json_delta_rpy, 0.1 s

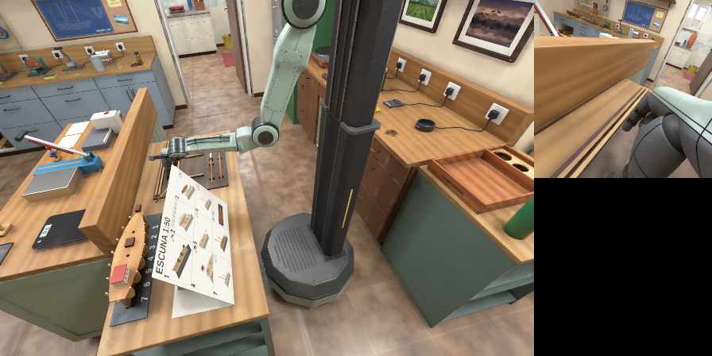R 652 -233 71, 36 -5 -93, 15 -98 11, 47, tips 19 11 149, 20 102 150, 8 52 89, -14 49 79. Base. Camera 373 736 796, -15 -72 -68, -96 27 -7

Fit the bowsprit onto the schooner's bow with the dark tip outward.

{"arm": {"position": {"x": 5.3, "y": 11.9, "z": -0.1}, "rotation": {"roll": 1.1, "pitch": -0.4, "yaw": 5.9}, "grip": 0.28, "thumb": {"thumb_x": -0.1, "thumb_y": 3.0, "thumb_z": 0.0}, "index": {"index_x": 0.0, "index_y": -3.9, "index_z": 0.0}}}
